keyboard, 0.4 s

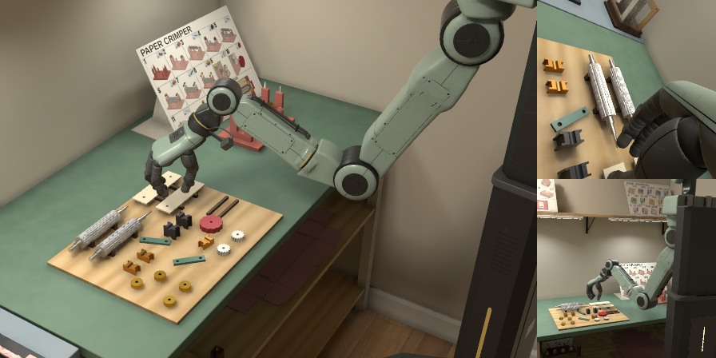R -196 993 1453, -1 99 11, -97 1 -22, 30, tips 19 32 149, 27 80 150, 5 81 150, -16 81 145. Base. Camera 1099, 1 55 83, 100 -3 0

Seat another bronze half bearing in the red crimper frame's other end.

> a41 f13 s97 i1 q24 j1
